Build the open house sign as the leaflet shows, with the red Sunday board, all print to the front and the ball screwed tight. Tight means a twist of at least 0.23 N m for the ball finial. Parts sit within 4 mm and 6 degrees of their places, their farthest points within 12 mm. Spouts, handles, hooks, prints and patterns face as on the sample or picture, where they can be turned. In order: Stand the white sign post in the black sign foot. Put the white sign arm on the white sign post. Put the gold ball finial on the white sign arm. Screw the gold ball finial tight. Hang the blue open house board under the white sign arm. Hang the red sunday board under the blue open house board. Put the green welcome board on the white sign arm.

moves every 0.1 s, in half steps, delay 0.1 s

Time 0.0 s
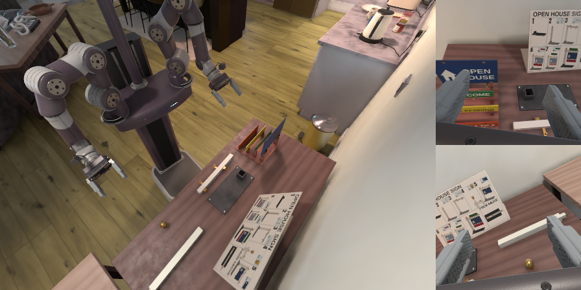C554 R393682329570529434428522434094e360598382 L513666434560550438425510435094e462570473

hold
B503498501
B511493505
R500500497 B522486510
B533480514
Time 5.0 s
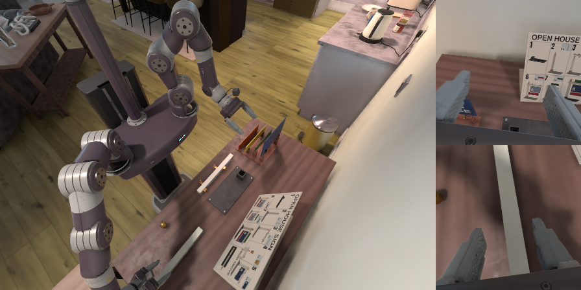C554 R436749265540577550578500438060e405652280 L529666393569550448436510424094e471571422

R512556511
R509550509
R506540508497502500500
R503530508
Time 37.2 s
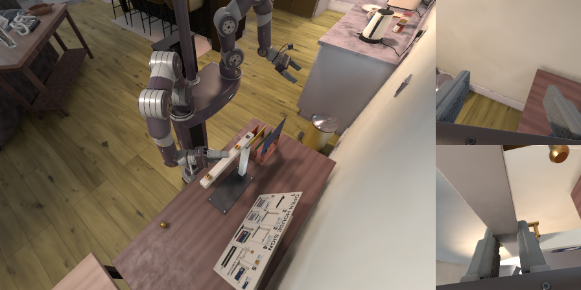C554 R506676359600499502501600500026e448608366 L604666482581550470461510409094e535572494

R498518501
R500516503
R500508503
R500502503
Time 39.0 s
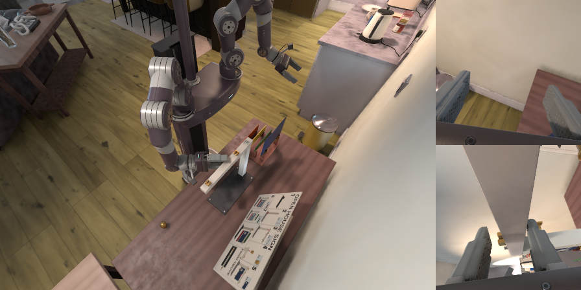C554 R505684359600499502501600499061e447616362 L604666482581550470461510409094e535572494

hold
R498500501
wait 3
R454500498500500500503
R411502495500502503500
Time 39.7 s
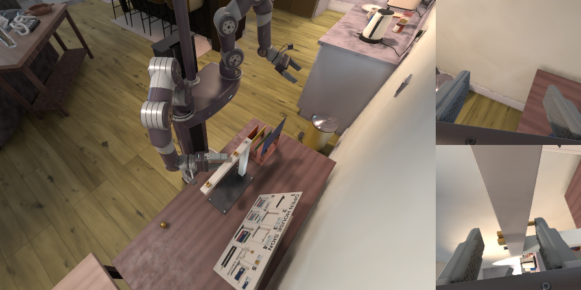C554 R506684359600499502501600500066e447616362 L604666482581550470461510409094e535572494

R401516477495512513500
R407532455492524523500
R419546437491532533500
R429554427489538540500
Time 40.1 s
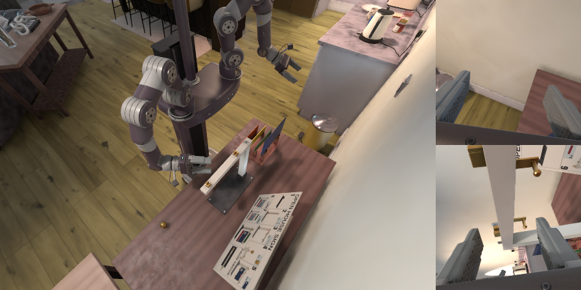C554 R486688353599508492492600497069e431615366 L603666482581550470461510409094e535572494

R430556422487542544500
R427554421487542544500
R423554425489542544500
R419556430489544544500
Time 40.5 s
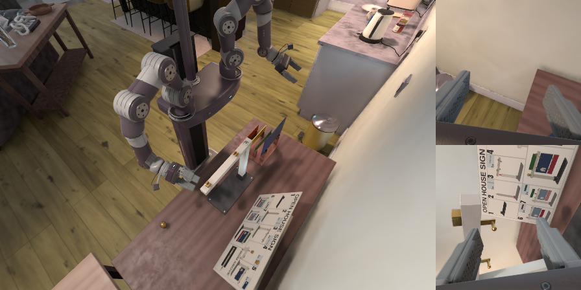C554 R470700336586534462461592495069e426613370 L604666482581550470461510409094e535572494

R411558440495546545500
R403558453501544546500
R397556472508544546500
R394554492517544545500 L501500502
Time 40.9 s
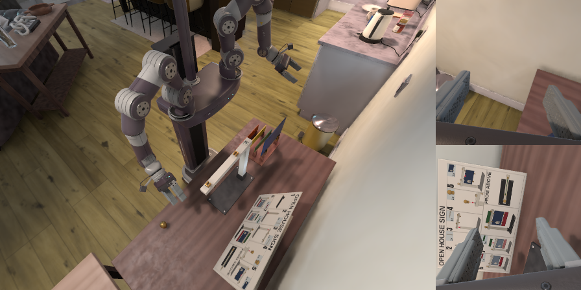C554 R451713323554556437433574508069e426613373 L604666482581550470461510409094e535572494

R392550513523542540500
R391546530530540535500
R395544542533538533500
R400540549535536532500e502502506
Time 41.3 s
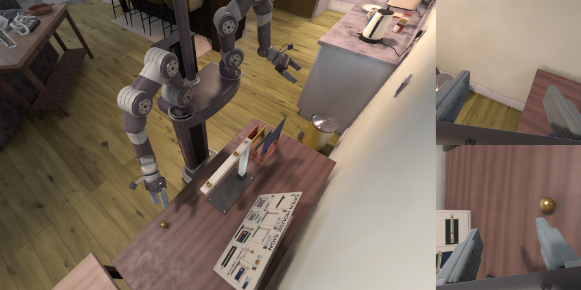C554 R427724324515576437422549540069e427613376 L604666482581550470461510409094e535572494

R411536551537534525500e499502498
R420532549539532521500e506512501 Le498502501
R457518540539524510500e512504499
R510500527537512493500e509486481
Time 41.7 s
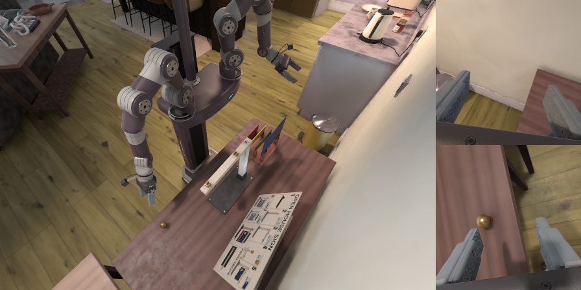C554 R407733335486590460429519568069e427615377 L603666482581550470461510409094e535572494

R533490519534506486500 Le503500500
R537488518535504483500
R554472525544504476500
R574450531556508472500
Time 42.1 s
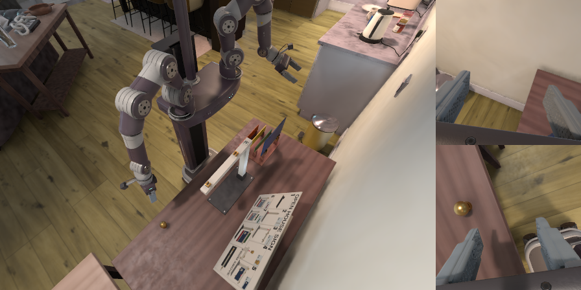C554 R412732340492599486435505576069e428610370 L604667482581550470461510409094e535572494

R562468498542518480500
R535506449520530493500
R512538420501536502500
R501554411490538507500
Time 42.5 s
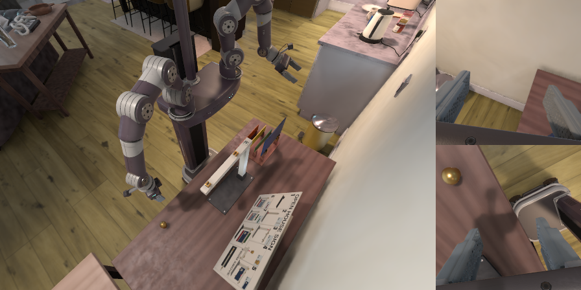C554 R423727338505599515446491584069e432610362 L604667482581550470461510409094e535572494

R497560409484538509500
R498560411481538508500
R500564434483530507500
R500568461489518505500
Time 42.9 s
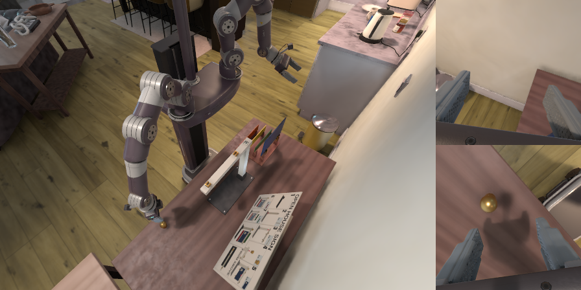C554 R424740318503600505472496596069e433626353 L603666482581550470461510409094e535572494

R499546481
R499516496
hold
hold
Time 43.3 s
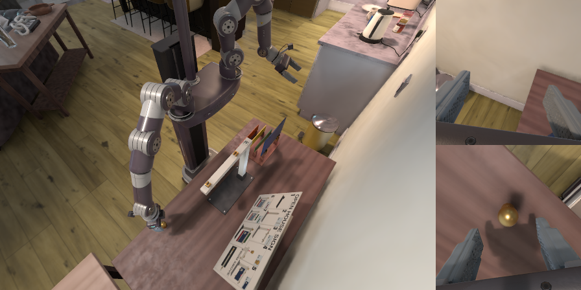C554 R424750312501600501480499598069e434636351 L604666481581550470461510409094e535572494

R500498503498502501500
hold
R500510500
R499540498498500501500
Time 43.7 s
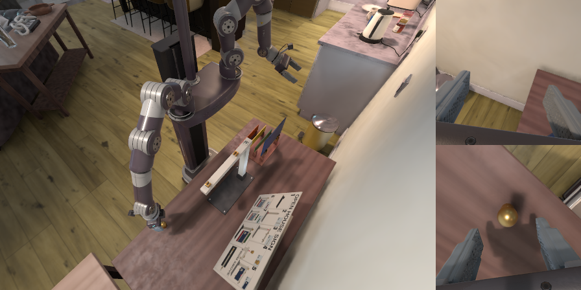C554 R424750313501600500481500598069e434635351 L604666482581550470461510409094e535572494

R499562498
R500564500
R498556501
R500544503
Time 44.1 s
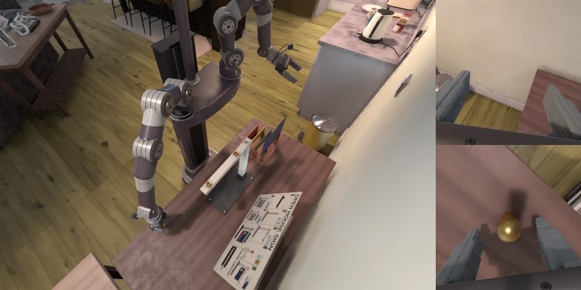C554 R423762312501600500481500598069e434647350 L604666482581550470461510409094e535572494

R501528502
R501512502
hold
hold
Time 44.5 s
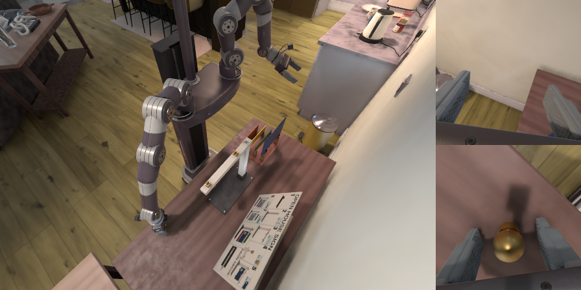C554 R423769312500600500481501598069e434654350 L604666482581550470461510409094e535572494

hold
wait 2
R502496503
hold
hold
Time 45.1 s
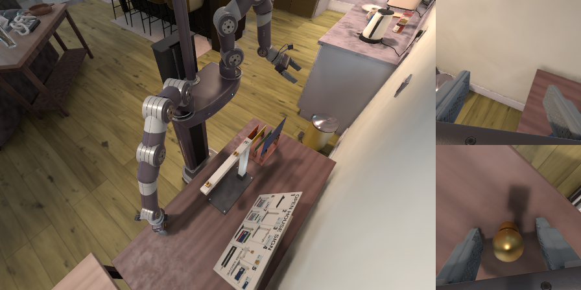C554 R424769312500600499481501598069e434654350 L604666482581550470461510409094e535572494

hold
R498498501500500500460
R498498501500500500460
R501498502500500500460
R501498502500500500490
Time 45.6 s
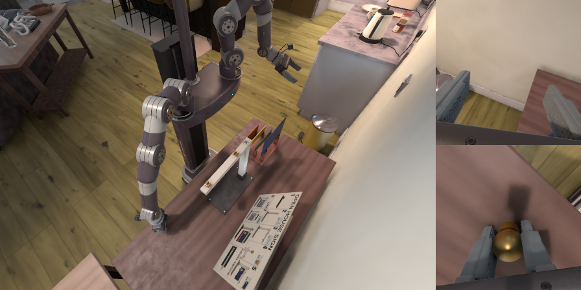C554 R423769312500600499481501598033e433654350 L604666482581550470461510409094e535572494

R501494502500500500490
R501480502500500500490
R501464502
R500450503
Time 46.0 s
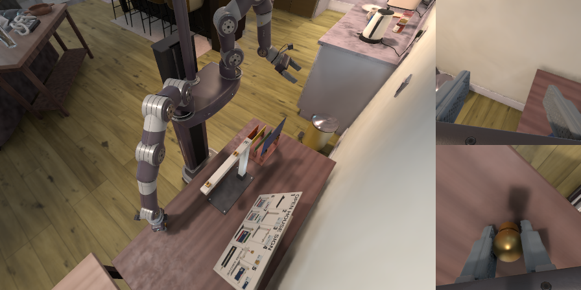C554 R424766312500600499481501598033e434652350 L604666482581550470461510409094e535572494

R498440501
R501434502
R501444502
R501468502
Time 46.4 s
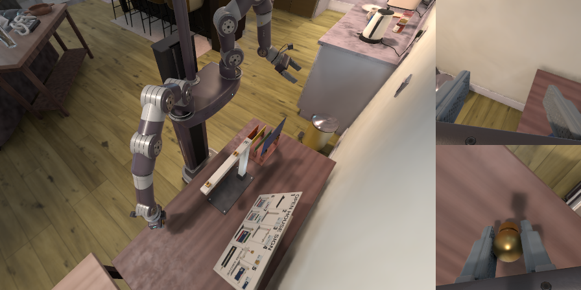C554 R424753312500600499481501598033e434640350 L604666482581550470461510409094e535572494

hold
hold
hold
hold
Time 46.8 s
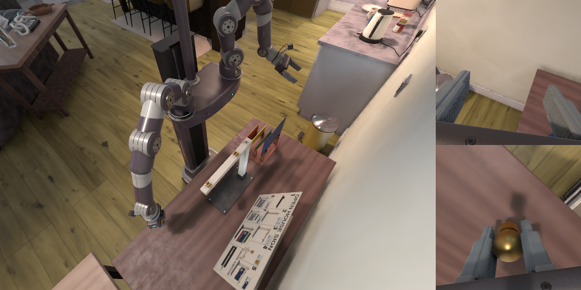C554 R424751312500600500481500598033e434636350 L604666482581550470461510409094e535572494

R522460479494492502500
R547424459490484502500
R558412454491480501500
R560412453491478501500
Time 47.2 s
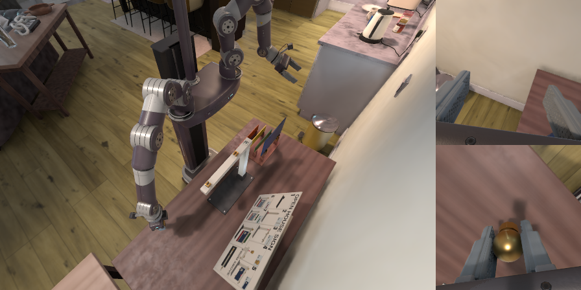C554 R430741306499600494473505596033e438629350 L603666482581550470461510409094e535572494

R559412456491478501500
R561410462488480501500
R564410469488480501500
R568410474490478500500
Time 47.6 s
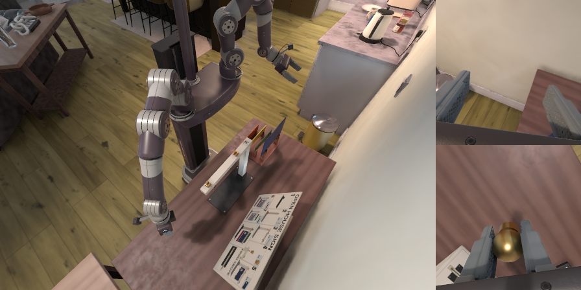C554 R443722297499599486458512590033e446616352 L604666481581550470461510409094e535572494

R571412482492478499500
R576414490493476500500
R586424503494472502500
R592434516496470501500
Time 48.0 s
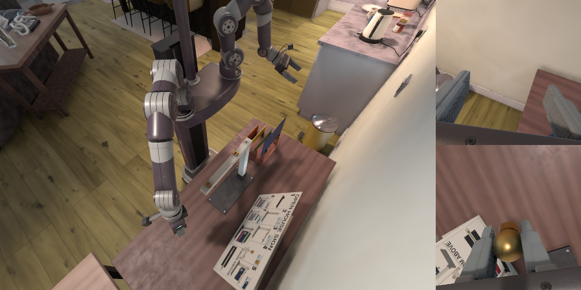C554 R460703294501598480442517580033e455603357 L604666482581550470461510409094e535572494

R596448528500466500500
R598460539503464500500
R599466547504462502500e542478532
R597468554504462502500e539480534
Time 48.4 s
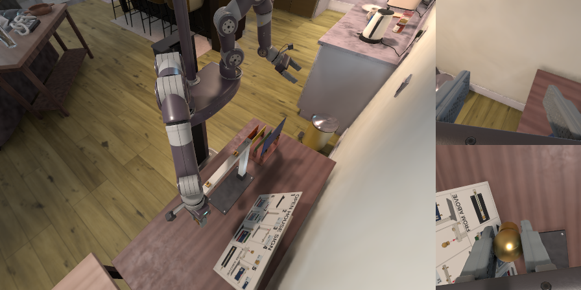C554 R481693300504598480424516562033e464594364 L604666482581550470461510409094e535572494

R593468562506462501500e537478535
R587470568506460501500e533476536
R583470573504460502500e529478541
R580468578505458504500
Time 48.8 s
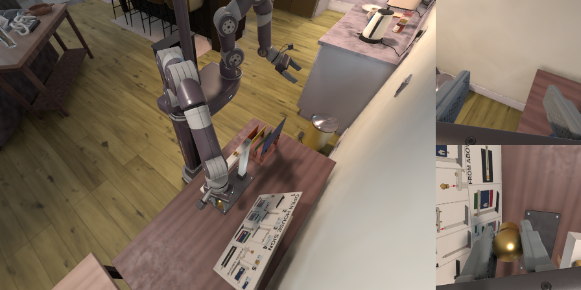C554 R501686314507599485408513537033e472589372 L604667482581550470461510409094e535572494

R572468584505456504500
R563468590505454504500
R555466596505452504500
R548464599508448504500
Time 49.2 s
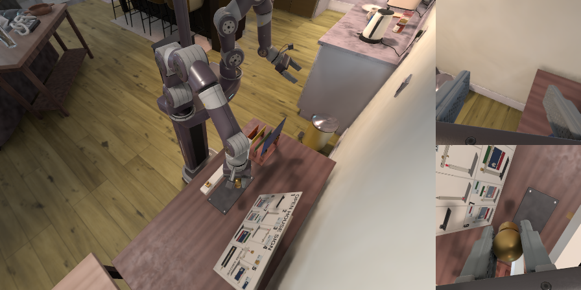C554 R516680333508599489400508505033e477584383 L604667482581550470461510409094e534572494

R540464602508446504500
R534466603506446505500e502468545 Le499500498
R524468608505446507500
R516468609506444505500
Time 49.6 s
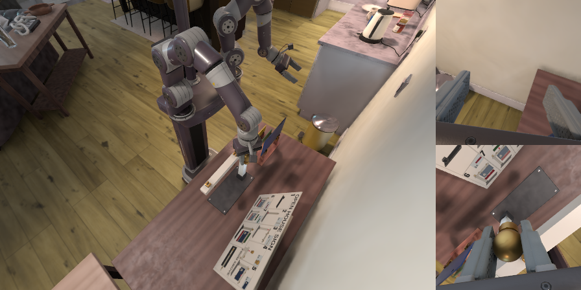C554 R525672355506600495406504465033e478577394 L604666482581550470461510409094e534572494

R510470611506444505500
R507476603506448505500
R504506571505464504500
R501534533504482502500
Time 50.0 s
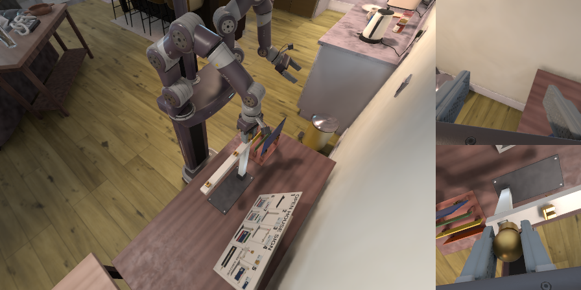C554 R527667377503600500427502432033e475572404 L604667482581550470461510409094e534572494

R500530510
hold
R497500500
hold
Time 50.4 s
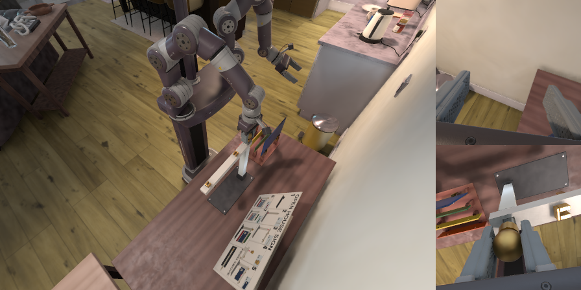C554 R527672380502600501430502429033e477574404 L604667482581550470461510409094e534572494

hold
R498502501500498500500
R497508502
R497510502501498502500e509496496 Le499500498
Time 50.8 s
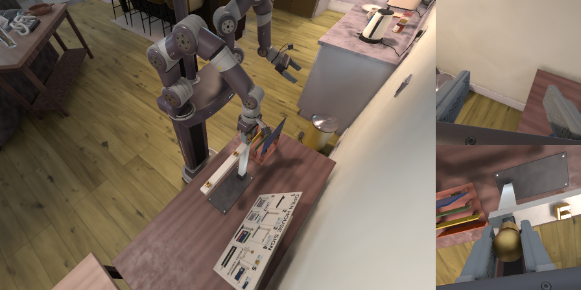C554 R527673380502600501430502428033e477574404 L604667482581550470461510409094e534572494

R498510501e511498495
R497510500e511498495 Le499500498
R496512498
R497512500
